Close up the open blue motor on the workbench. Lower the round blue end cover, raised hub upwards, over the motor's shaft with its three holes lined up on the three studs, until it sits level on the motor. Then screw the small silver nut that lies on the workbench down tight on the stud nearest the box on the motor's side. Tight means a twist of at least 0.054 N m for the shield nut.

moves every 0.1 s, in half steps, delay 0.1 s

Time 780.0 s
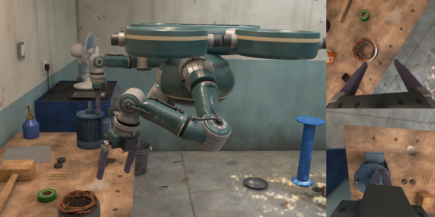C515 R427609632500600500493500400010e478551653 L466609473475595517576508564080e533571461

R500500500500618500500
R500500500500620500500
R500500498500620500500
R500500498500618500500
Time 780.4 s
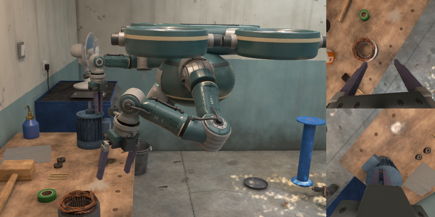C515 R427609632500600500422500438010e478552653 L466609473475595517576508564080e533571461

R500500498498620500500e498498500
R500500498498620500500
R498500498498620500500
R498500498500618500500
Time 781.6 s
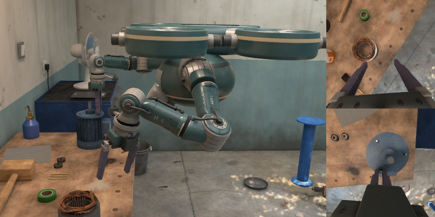C515 R427609631500600500525500597010e478554652 L466609473475595517576508564080e533571461

R498500500500620500500
R498500500500620500500
R498500500500620500500e500502500
R498500500500622500500
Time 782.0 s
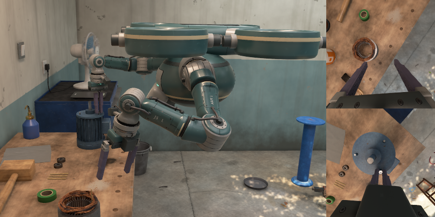C515 R427609631500600500588500547010e478556652 L466609473475595517576508564080e533571461

R498500500500620502500
R498500502500618502500
R498500502500620500500
R498500502500612500500
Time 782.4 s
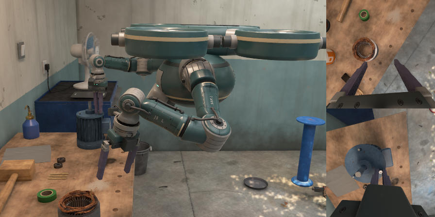C515 R427609631500600500594500466010e478557652 L466609473475595517576508564080e533571461

R498500500502572500500
R500500500500530500500
R500500500500506500500
hold
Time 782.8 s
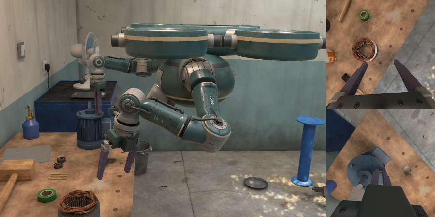C515 R427609631500600500564500423010e478558651 L466609473475595517576508564080e533571461

hold
R500500500500490500510
R500500500500476500505
R500500500500440500500e501490504
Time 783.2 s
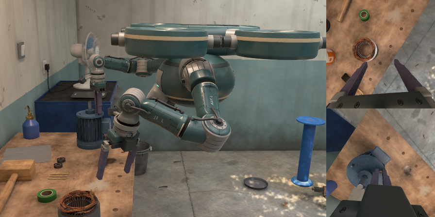C515 R427609631500600500565500424010e478558651 L466609473475595517576508564080e533571461

R500500500500406500500
R500500500500386500500
R500500500500382500500
R500500500500380500500
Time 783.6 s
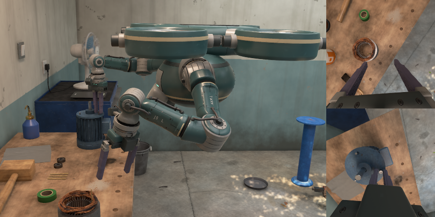C515 R427609631500600500596500471015e478556652 L466609473475595517576508564080e533571461

R500500500500380500500
R500500500500380500500
R500500500500380500500
R500500500500382500500e498488502
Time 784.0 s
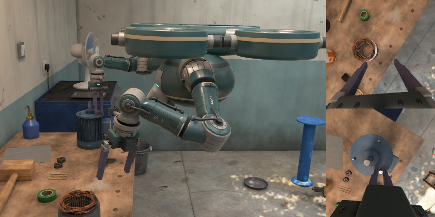C515 R427609631500600500586500551015e478556652 L466609473475595517576508564080e533571461

R500500500500380500500
R500500502500380500500
R500500500500380500500
R500500500500380500500
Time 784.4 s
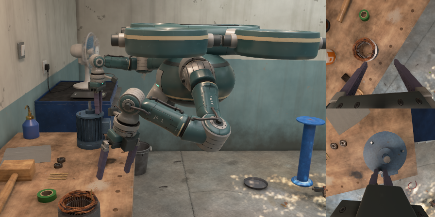C515 R427609631500600500520500598015e478554652 L466609473475595517576508564080e533571461

R500500500500382500500
R500500500500382500500
R500500500500380500500
R500500500500380500500
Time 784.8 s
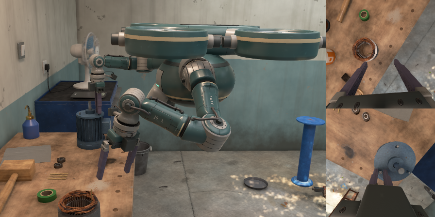C515 R427609632500600500442500581015e478554653 L466609473475595517576508564080e533571461

R500500500500380500500e500490502
R500500500500380502500
R500500500500382502500
R500500500500382500500
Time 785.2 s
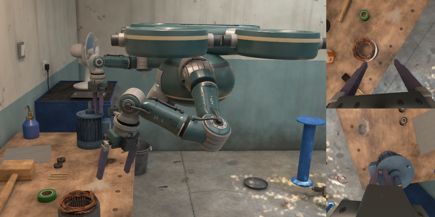C515 R427609632500600500401500510015e478552653 L466609473475595517576508564080e533571461

R500500500500382500500
R500500500500380500500
R500500500500380500500
R500500500500382500500
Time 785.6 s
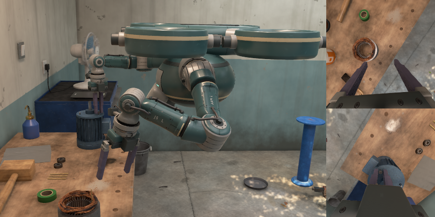C515 R427609632500600500425500434015e478552653 L466609473475595517576508564080e533571461

R500500500500380500500e500490502
R500500500500380502500
R498500500500388502500
R500500500500428500500
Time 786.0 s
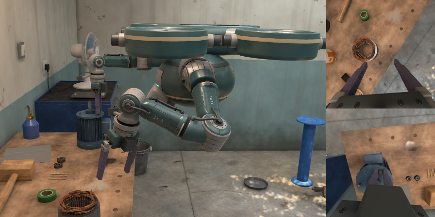C515 R427609632500600500499500400015e478551653 L466609473475595517576508564080e533571461

R500500500500470498500
hold
R500500500500500500500
hold
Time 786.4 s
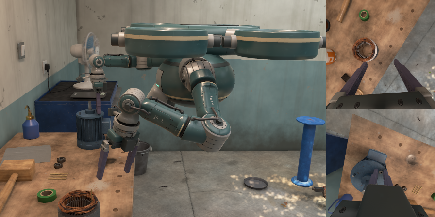C515 R427609632500600500531500405015e478551653 L466609473475595517576508564080e533571461

hold
R500500500500510500485
R500500500500524500500
R500500500500560500500
R500500500500594500500
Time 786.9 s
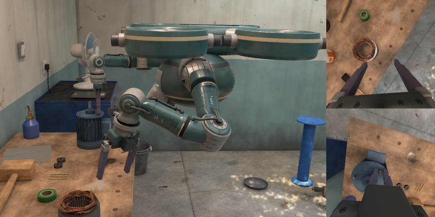C515 R427609632500600500519500402015e478551653 L466609473475595517576508564080e533571461

R500500500500614500500
R500500500500620500500
R500500500500620500500
R500500500500620500500e500500500
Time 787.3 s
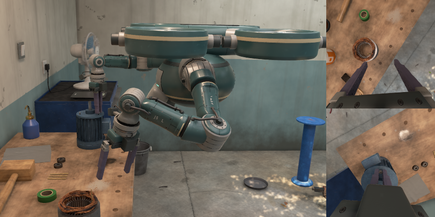C515 R427609632500600500444500417010e478552653 L466609473475595517576508564080e533571461

R500500498500618500500
R500500498500620500500
R500500498500620500500
R500500498500620500500
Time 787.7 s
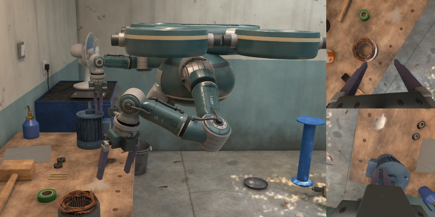C515 R427609632500600500401500485010e478553653 L466609473475595517576508564080e533571461

R498500498500618500500e500498500
R498500498498620500500
R498500498498620500500
R498500498500618500500
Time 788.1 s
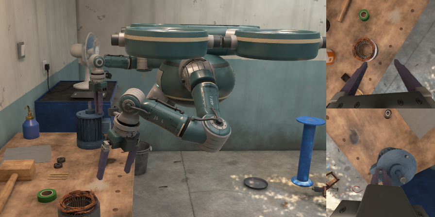C515 R427609632500600500423500563010e478553653 L466609473475595517576508564080e533571461

R498500498500618500500
R498500498500620502500
R498500498500620502500
R498500500500620500500
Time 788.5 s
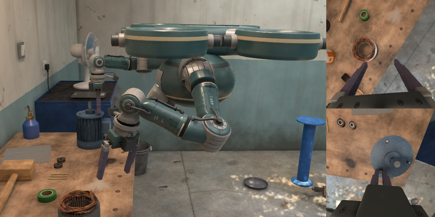C515 R427609632500600501494499600010e478554652 L466609473475595517576508564080e533571461

R498500500498620500500e500500500
R498500500498620502500
R498500500500618502500
R498500500500618500500
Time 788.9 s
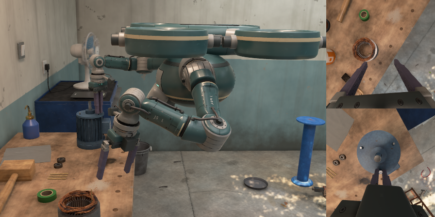C515 R427609631500600500570500571010e478555652 L466609473475595517576508564080e533571461

R498500500500620500500
R498500500500620500500
R498500500500622500500e500504498
R498500502500620500500
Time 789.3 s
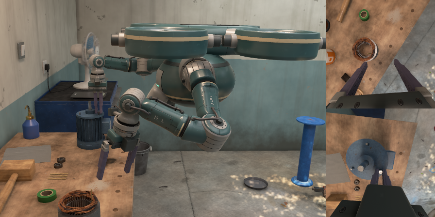C515 R427609631500600500600500496010e478557652 L466609473475595517576508564080e533571461

R498500502500620500500
R498500502500610500500
R500500500502572502500
R500500500502530502500
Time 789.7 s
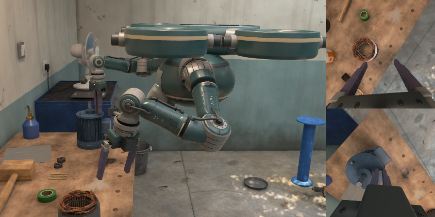C515 R427609631500600499568499426010e478558651 L466609473475595517576508564080e533571461

R500500500500506500500
hold
hold
R500500500500490500510
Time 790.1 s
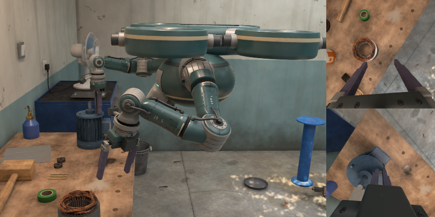C515 R427609631500600500563500422010e478558651 L466609473475595517576508564080e533571461

R500500500500476500505e501492504
R500500500500440500500
R500500500500406500500
R500500500500386500500
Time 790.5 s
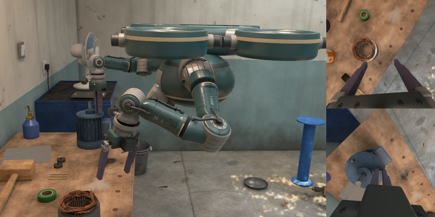C515 R427609631500600500582500443011e478557652 L466609473475595517576508564080e533571461

R500500500500382500500
R500500500500380500500
R500500500500380500500
R500500500500380500500e500492502
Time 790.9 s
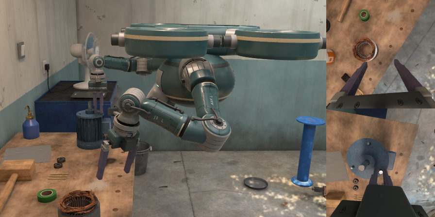C515 R427609631500600500598500522015e478556652 L466609473475595517576508564080e533571461

R500500500500380500500
R500500500500380500500
R500502500500382500500
R500500500500380500500
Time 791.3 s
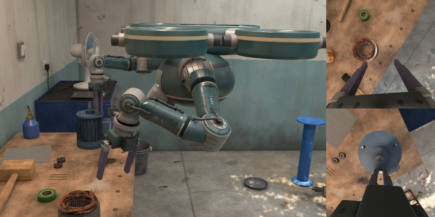C515 R427609631500600500550500587015e478555652 L466609473475595517576508564080e533571461

R500500500500380500500
R500500500500380500500e503492504
R500500500500380500500
R500500502500380500500
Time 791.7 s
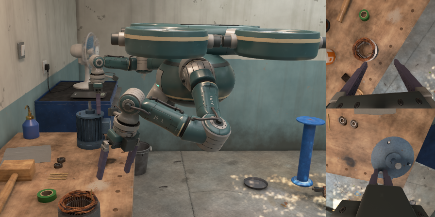C515 R427609631500600500469500595015e478554652 L466609473475595517576508564080e533571461

R500500500500382500500
R500500500500380500500
R500500500500382500500
R500500500500380500500e500492502
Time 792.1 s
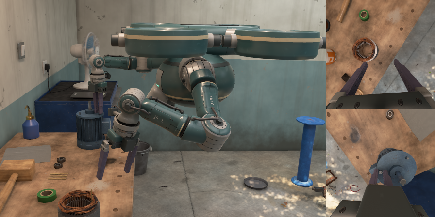C515 R427609632500600500409500541015e478554652 L466609473475595517576508564080e533571461

R500500500500380500500
R500500500500378500500
R500500500500380500500
R500500500498380500500
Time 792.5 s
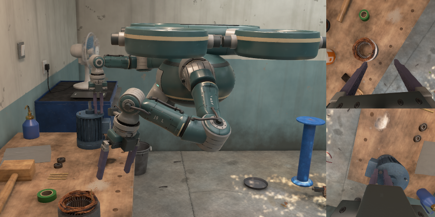C515 R427609632501600500408501460015e478552653 L466609473475595517576508564080e533571461

R500500500498380500500
R500500500500380500500
R500500500500380502500e498490502
R500500500500382502500
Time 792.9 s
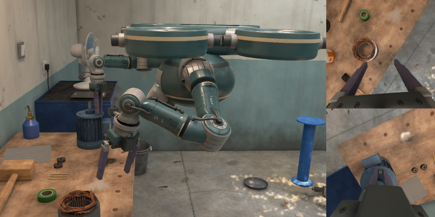C515 R427609631500600500468500405015e478552653 L466609473475595517576508564080e533571461

R500500500500388500500
R500500500500426500500
R500500500500470500500
hold
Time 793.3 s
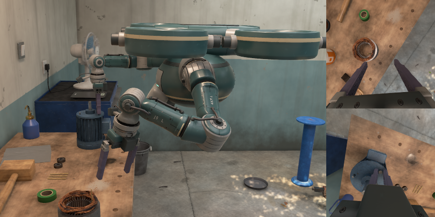C515 R427609631500600500531500405015e478551653 L466609473475595517576508564080e533571461

hold
R500500500500510500485
R500500500500524500500
R500500500500560500500
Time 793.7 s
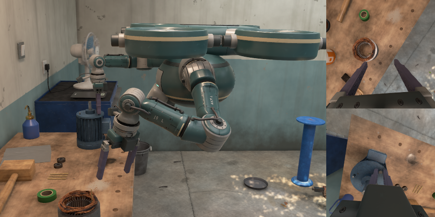C515 R427609631500600500527500404015e478551653 L466609473475595517576508564080e533571461

R500500500500594500500
R500500500500614500500
R500500500500618500500
R500500500500620500500
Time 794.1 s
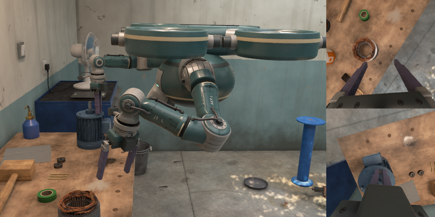C515 R427609632500600500464500407010e478552653 L466609473475595517576508564080e533571461

R500500500500622500500e500498500
R500500500500620500500
R500500498500618500500
R500500498500620500500
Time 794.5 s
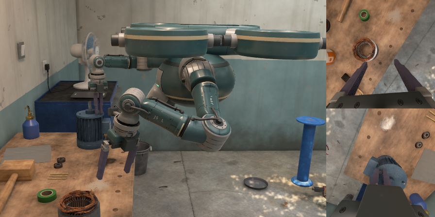C515 R427609632500600500407500464010e478552653 L466609473475595517576508564080e533571461

R500500498498620500500
R498500498498620500500
R498500498500618500500
R498500498500618500500e500498500
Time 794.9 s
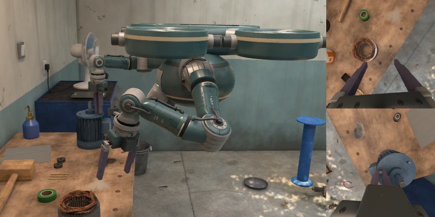C515 R427609632500600500411500545010e478553653 L466609473475595517576508564080e533571461

R498500498500620500500
R498500498500620500500
R498500498500620502500
R498500500500618502500
